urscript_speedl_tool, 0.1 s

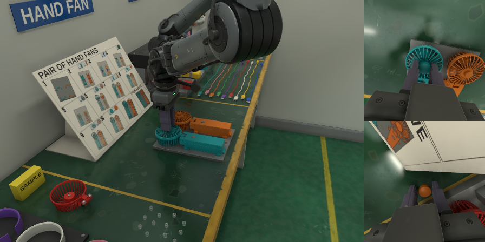R -109 506 1111, -7 100 7, -76 -10 64, 33. L -52 449 757, 0 100 0, 34 0 94, 25. Base. Camera 524, -1 50 87, 100 2 0

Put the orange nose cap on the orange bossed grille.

speedl(in_tool([-0.011, 0.009, -0.082, 0.21, -0.02, -0.17]), a=5) # right
rq_move(146) # right
speedl(in_tool([-0.001, -0.004, 0.034, 0.00, 0.00, 0.00]), a=5) # left
rq_move(213) # left
set_base([0.000, 0.000, 0.00])
